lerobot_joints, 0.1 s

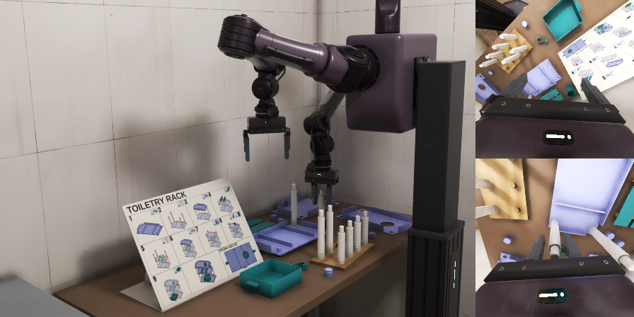R joints 85 28 -127 111 -54 -18 -111, 334 -116 129, 0 0 -100, 98 17 0, 40. L joints 122 55 -120 135 -75 10 122, 344 202 352, -1 0 -100, 71 71 -1, 110. Torso joints 876. Base. Camera -598 1539 685, 61 -77 -20, -79 -62 -3
{"right_j1.pos": 84.6, "right_j2.pos": 27.9, "right_j3.pos": -127.4, "right_j4.pos": 111.1, "right_j5.pos": -53.6, "right_j6.pos": -18.4, "right_j7.pos": -111.1, "right_grip.pos": 36, "left_j1.pos": 121.9, "left_j2.pos": 54.8, "left_j3.pos": -120.5, "left_j4.pos": 135.2, "left_j5.pos": -74.7, "left_j6.pos": 10.2, "left_j7.pos": 122.0, "left_grip.pos": 100, "t1.pos": 875.6, "forward.pos": 0.0, "left.pos": 0.0, "turn_left.pos": 0.0}

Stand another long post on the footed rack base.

{"right_j1.pos": 88.0, "right_j2.pos": 29.3, "right_j3.pos": -125.5, "right_j4.pos": 115.2, "right_j5.pos": -56.9, "right_j6.pos": -16.8, "right_j7.pos": -108.4, "right_grip.pos": 36, "left_j1.pos": 121.9, "left_j2.pos": 54.8, "left_j3.pos": -120.5, "left_j4.pos": 135.3, "left_j5.pos": -74.7, "left_j6.pos": 10.2, "left_j7.pos": 122.0, "left_grip.pos": 100, "t1.pos": 875.6, "forward.pos": -0.1, "left.pos": -0.1, "turn_left.pos": 0.0}
